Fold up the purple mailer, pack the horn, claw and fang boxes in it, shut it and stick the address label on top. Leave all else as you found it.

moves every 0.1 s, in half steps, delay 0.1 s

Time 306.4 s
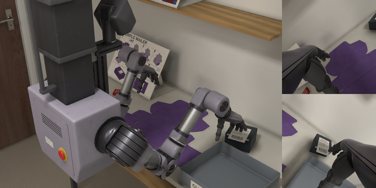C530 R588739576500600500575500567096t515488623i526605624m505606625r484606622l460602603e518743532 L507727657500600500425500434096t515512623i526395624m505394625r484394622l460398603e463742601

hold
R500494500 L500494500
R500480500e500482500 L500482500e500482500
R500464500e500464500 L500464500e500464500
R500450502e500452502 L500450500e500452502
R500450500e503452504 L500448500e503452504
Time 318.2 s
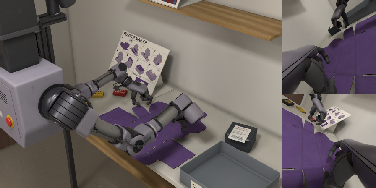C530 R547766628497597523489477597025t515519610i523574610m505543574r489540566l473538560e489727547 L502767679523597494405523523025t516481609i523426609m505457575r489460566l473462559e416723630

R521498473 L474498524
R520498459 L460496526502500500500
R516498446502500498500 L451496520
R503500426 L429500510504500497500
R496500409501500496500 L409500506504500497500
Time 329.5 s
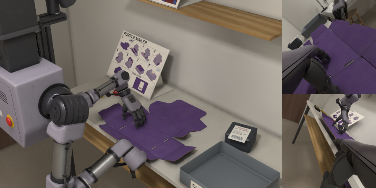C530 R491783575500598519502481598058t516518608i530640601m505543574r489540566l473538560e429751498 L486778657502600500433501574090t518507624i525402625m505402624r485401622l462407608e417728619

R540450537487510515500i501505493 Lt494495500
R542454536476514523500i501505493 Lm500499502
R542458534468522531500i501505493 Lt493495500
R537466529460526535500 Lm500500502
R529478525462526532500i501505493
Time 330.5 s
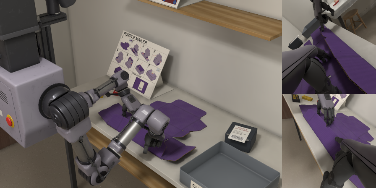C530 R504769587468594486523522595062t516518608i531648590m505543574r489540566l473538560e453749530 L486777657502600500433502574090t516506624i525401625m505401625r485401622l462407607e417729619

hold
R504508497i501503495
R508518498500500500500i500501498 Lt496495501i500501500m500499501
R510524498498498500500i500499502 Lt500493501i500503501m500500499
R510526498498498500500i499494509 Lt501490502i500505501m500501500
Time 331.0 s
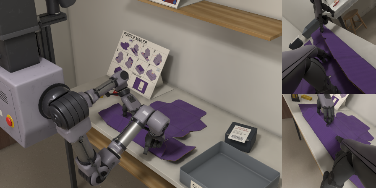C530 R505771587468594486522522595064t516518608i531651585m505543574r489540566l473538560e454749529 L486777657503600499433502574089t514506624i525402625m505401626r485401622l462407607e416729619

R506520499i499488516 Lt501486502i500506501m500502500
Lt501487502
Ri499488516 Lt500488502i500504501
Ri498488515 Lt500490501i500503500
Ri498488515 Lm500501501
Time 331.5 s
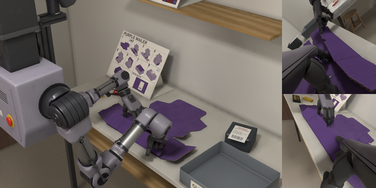C530 R506773588470595489520517596063t516518608i531650588m505543574r489540566l473538560e455749527 L486777657502600500433501575088t515506625i525404626m505401624r485401622l462406607e417728619

Ri498488515 Lt500491501
Ri498487515 Lt500492501i500501500m500502501
Lt500494501
Ri498487515 Lt500495501i500500501
Ri498487515 Lt500496501i500499500m500501501
hold
Lt499497501
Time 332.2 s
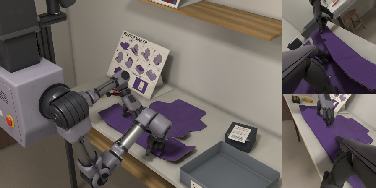C530 R506772588470595490520517596062t516518608i531648591m505543574r489540566l473538560e455749527 L486777657502600500434501575089t516506624i525404626m505401624r485401622l462406607e417728619

hold
Ri498487515
hold
hold
hold
hold
hold
hold
hold
hold
Lt499498500
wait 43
R490500482501494494500
R482488473516486480500
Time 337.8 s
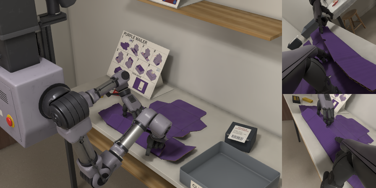C530 R506772588470595491520516597061t516518608i531646593m505544574r489540566l473538560e455749527 L486777657502600500434501575089t516507624i525404626m505401624r485401622l462406607e417728619

R470488465527480472500i499490509
R468486464534478469500i500499500
R481460469530476476500i501508492
R503428483523474483500i501511489
R531408504520468486500
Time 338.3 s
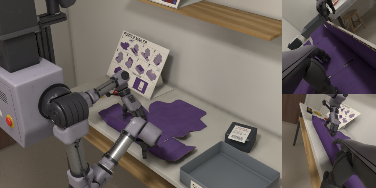C530 R503762582494599514498486599059t516518608i530641599m505543574r489540566l473538560e451752507 L486777657502600500433501575089t515507624i525404626m505401624r485401622l462406607e417728619

R546412515518464488500i500502497
R546424517516466491500
R533446514513476493500
R513474505507488496500
hold
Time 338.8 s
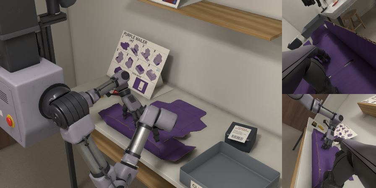C530 R513746586498597525474476594060t516518608i530643596m505543574r489540566l473538560e473747503 L486777657502600500434502575089t515507624i525404626m505401624r485401622l462406607e417728619

hold
hold
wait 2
R497504495
hold
hold
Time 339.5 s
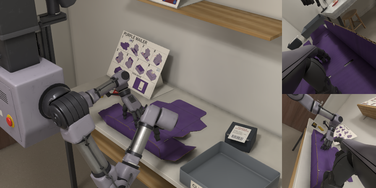C530 R513746586498597525474475593060t516518608i530643596m505543574r489540566l473538560e474746502 L486777657502600500434502575089t515507624i525404626m505401624r485401622l462406607e417728619

hold
Rt500500501i500499503m500500501
Rt499496508i499491511m500501512r500499505l500499501
Rt499485514i497479519m500509531r500501524l501497514
Rt499474513i497472521m500538546r499527550l499510538
Rt500476506i497475516m500559536r496554549l492543546
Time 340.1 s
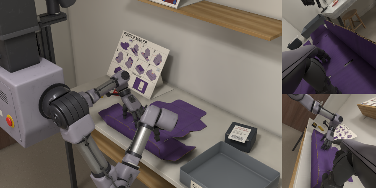C530 R513746586498597525474475593064t515509621i528628612m505548599r489539584l474534570e474746502 L486777657502600500434502575089t515507624i525404626m505401624r485401622l462406607e417728619

Ri498483509m500551516r495562526l487563526
Rt501494499m500524501r497533506l490547505
Rm500508499r498517498l495524494
Rl498508496
R507502507500498500500t500504501i500496501m500496500r500500498l502491504 L488518492t500497501i500498500m500500501
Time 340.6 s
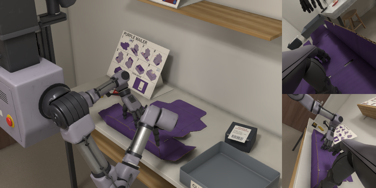C530 R513746586498597525474475593096t515488623i526606624m505605625r484603623l461599605e474746502 L486777657502600500434502575089t515507624i525404626m505401624r485401622l462406607e417728619

R527504523504494499500t500508501i499493501m500491500r501493499 L488504492t500499501i500497500m500499501r500499500l499497498
R548504543508492498500t500511501i499491501m500489500r501490500l502490503 L486492491t500500501i500497500m500498501r500498500l499496498
R561506557510492498500t500511500i499491500m500490500r501491500l502492501 L483484485498496500500t501501500i500498500r500497500
R570506563511490496500t500510500i499490500m500490500r501490500l502491500 L485488487t501501500m500499500r500498500l499496498
R570506563511490496500t499510500i499490500m500489500r501490500l501494499 L488508490500496500500
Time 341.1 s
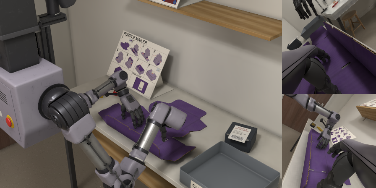C530 R521747594497596530469471591079t516500624i525595626m505593625r485594622l464583611e480744511 L484776655501600499433502574092t514507625i525400625m505399625r484400622l462405607e415731617

R570506563511490496500t499510500i499490500m500489500r501489500 L494522493
R570506565511490496500t500511500i499490500m500489500r501489500l501496499 L497528496
R570508563511492496500t500511500i499490500m500490500r501490500l500498499 L498524500
R570514561511492496500t500510500i499489500m500495500l501497500
R559528551509492496500t500504500i500495500m500495500r500495500l501497500
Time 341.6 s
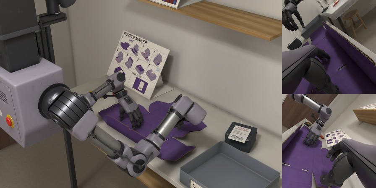C530 R540748611496592539460463584046t515516624i523579626m505576625r487577622l466574609e492734527 L482778653502600499432502573094t516509624i525399625m505399624r484399622l462404606e413733615

R544546536505494497500t500503500i500495500m500496500r500495500 Lt498498500m500499502
R526562517504498497500t500499500i500499500m500499500
R513570503t501510498i499493499m500498499 Lt497497500
R505572497t500501500i500499500m500499500
R503570495t500502500i500498500m500499500
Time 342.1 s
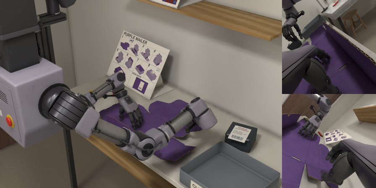C530 R550760620496590543455460580033t515523624i523570625m505571625r487570622l467571609e499725537 L482778653502600499432502573095t516509624i525399625m505399625r484399622l462404606e414733615

R498562498t500498501i500502501 Lm500500502
R495550503i500501500 Lt497496501
R495536505 Lt496496501
hold
R496504503 Lt496496501m500500502
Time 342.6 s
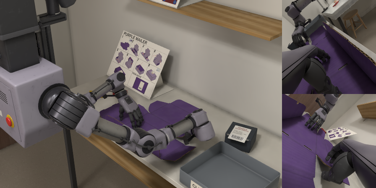C530 R550775620496590543455460580031t515524625i523570625m505570625r487570622l467571609e499723540 L482777654503600499432502573094t516509624i525399625m505399625r484399622l462404606e413733615

R489502508
R484500513 Lt496495501
R483500516
R482494514500492498500
R486484509497482495500 Lt495495501
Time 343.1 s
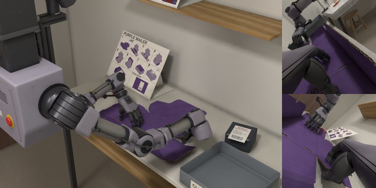C530 R547775623497590543455460580031t515524625i523570625m505570625r487570622l467571609e497724541 L482777654503600499432503573094t516508624i525399625m505399625r484399622l462404606e413733615

R487474507494474489500
R487474505492472489500
R491478504494476491500
hold
Rt499500500
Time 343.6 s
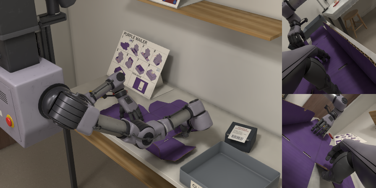C530 R544770625495592538436468570031t515524625i523570625m505570625r487570622l467571609e499718548 L482777654503600499431503573093t515507624i525399625m505398625r484399622l461403606e413733615

R499500496498500500500
hold
Lm500501501
R496498503497500496500t500504500i500497500m500497500r500496500l501497500
R490490510492500491500t500508500i499493500m500493500r501493500l501493500
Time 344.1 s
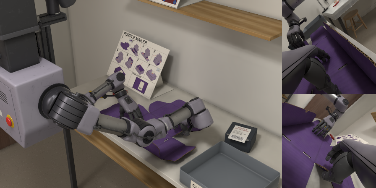C530 R544769625495593538436468570031t515524625i523570625m505570625r487570622l467571609e499718548 L482777654503600499431503573093t515507624i525399625m505398625r484399622l461403606e413733615

R485486515487498486500t500501500i499490500m500491500r501490500l502491500
R485486517481496486500i500495500m500493500r501494500l501495500
R487488517477496486500i500495500m500495500r500495500l501495500 Lt496495500
R489488518475496487500t501507499m500500499r500496500l501495500
R492492512478498490500t502522494i499491497m500497498r500496500l501495500
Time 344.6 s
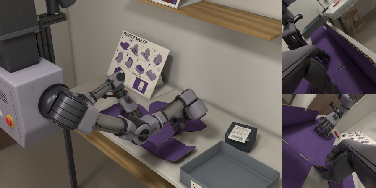C530 R541767628504597525432484572021t515524625i522561626m505560625r488560622l469562610e494718553 L482777654503600499431503573094t515508624i525399625m505398625r484399622l461403606e413733615

R495494507t504536486i499484493m500494497 Lm500501502
R500498500495500497500t505540479i498481490m500490496
Rt504529483
Rt504528484i498479490m500492497r501492497l501498500 Lt497494502
Rt501512497i499489496m500501500r500503500l499503500 Lm500502502
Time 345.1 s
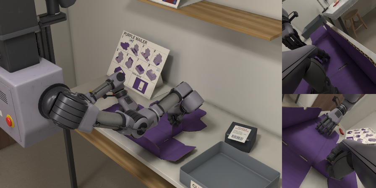C530 R540766630509598515431495572000t516543620i521555624m505556623r488557622l470557610e492715558 L482777654503600499431503573094t515508624i525399625m505398625r484399622l461403606e413733615

Rt503517494i499485492m500509498r499509499l498509500
Rt503518494m500509499 Lt497494501
Rm500509499r499510500l498510500
Rt502516494m500511500r499508501l498508500 Lm500502501
Rm500508500r500504501
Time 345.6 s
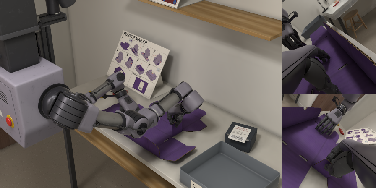C530 R540766630509598515431495572001t516544622i521556624m505565622r488566621l468567610e492715558 L482777654503600499431503573094t515508624i525399625m505398626r484399622l461403606e413733615

Rt502516494
hold
hold
hold
R495500497502500500500
R493500493504500497500
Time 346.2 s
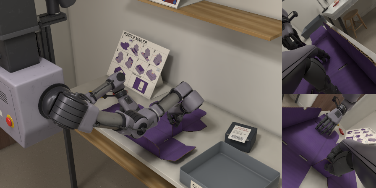C530 R540765630509598515431495572005t516545623i521557624m505573622r487570622l467572610e492715558 L482777654503600499431503573094t515508624i525399625m505398625r484399622l461403606e413733615

R490498490505498495500 Lt497493501
R485498487507498493500
R478498484508500490500
R473500479510500488500 Lt498493501
R471502475510500488500
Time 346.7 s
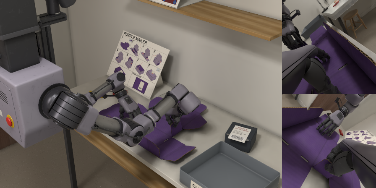C530 R538765628515597521431495572005t515545623i521557624m505573622r487570622l467572610e487724554 L482777654502600499432502573094t515508624i525399625m505398625r484399622l461403606e413733615

R471504475512500487500 Lm500503502
R469508476511500485500 Lt500492502
R467512476512500487500
R467518478 Lt502492502m500504502
R469524480502500500500 Lt502492502
